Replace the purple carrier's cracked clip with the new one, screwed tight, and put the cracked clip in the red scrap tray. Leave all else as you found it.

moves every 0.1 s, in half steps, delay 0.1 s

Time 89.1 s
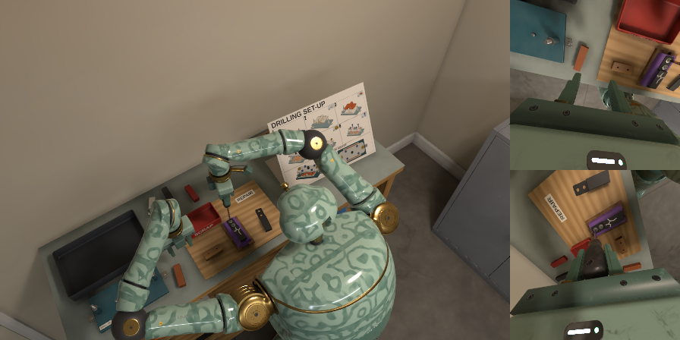C553 R462776428500600501518501402033e532731444 L427785387499600500584501554050e410751320

R501500499499618499500
R500498497500618497500
R500498497500618497500
R500500497499616499500
R501500499500618500500
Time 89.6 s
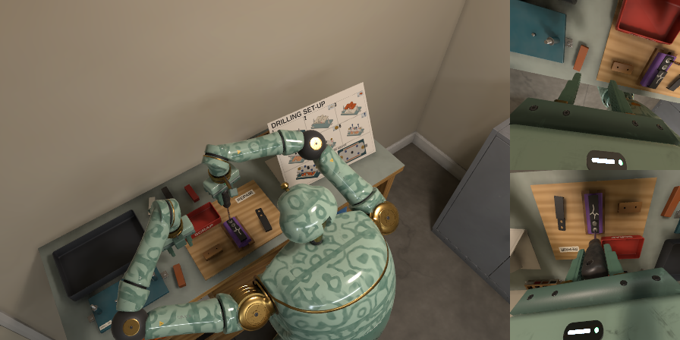C553 R462776427500600501420501441033e531732444 L427785387499600500584501554050e410752320

R501498499500618497500
R500498500499616499500
R499498499500618500500
R500498500500616497500
R500498500499618499500
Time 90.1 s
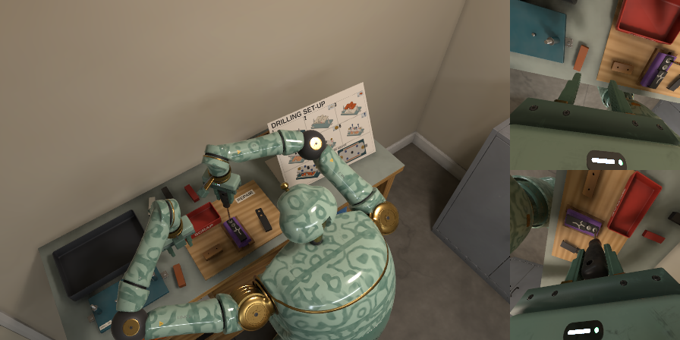C553 R462776427500600501412499547033e531732444 L427785387499600500584501554050e410752320

R500500500499610499500
R501504499500568500500
R501508499500516500500
R501504499500456500500
R501502499500410500500
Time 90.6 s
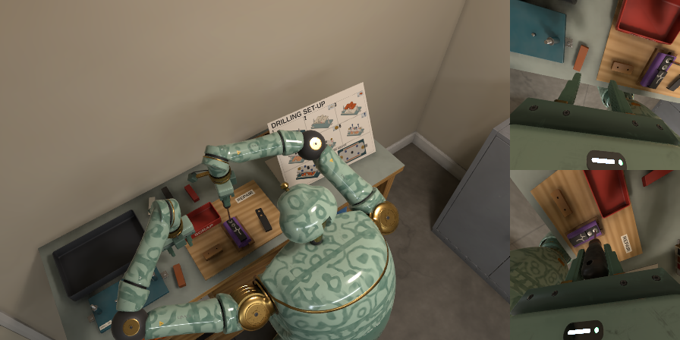C553 R462777427500600501465499594033e531732444 L427785387499600500584501554050e410752320

R501502499501390501500
R503502500501386501500
R503502500501386501500
R503502500501384501500
R503502500501384501500
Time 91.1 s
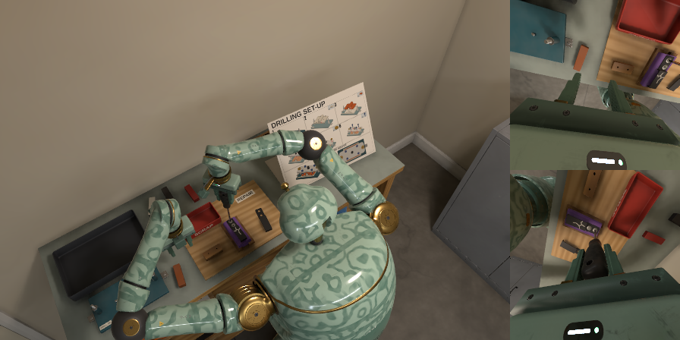C553 R462776427500600500403500525033e531732444 L427785387499600500584501554050e410752320

R503502500501386501500
R501502501501386501500
R501502501501386501500
R501502501501386501500
R501502501501384501500
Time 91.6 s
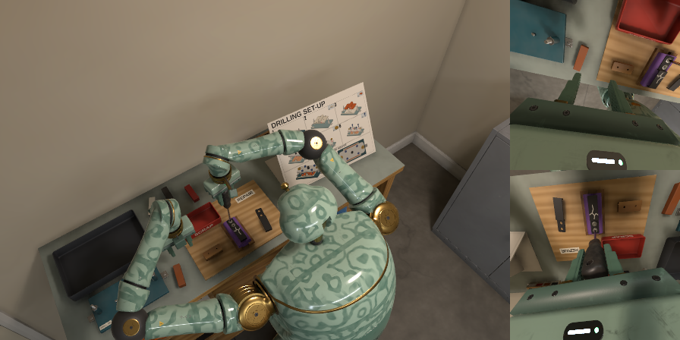C553 R462776428500600501432500427033e532732444 L427785387499600500584501554050e410752320

R501502501501386501500
R500502500501386501500
R500502500501386501500
R499502501500386500500
R499502501500384500500
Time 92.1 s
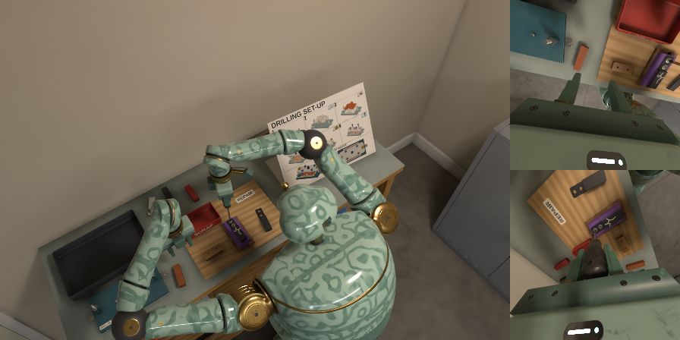C553 R462776428500600501532501405033e532731444 L427785387499600500584501554050e410752320

R500502500501386501500
R500502500500386503500
R500502500500384503500
R500502500501386501500
R499502499501392501500
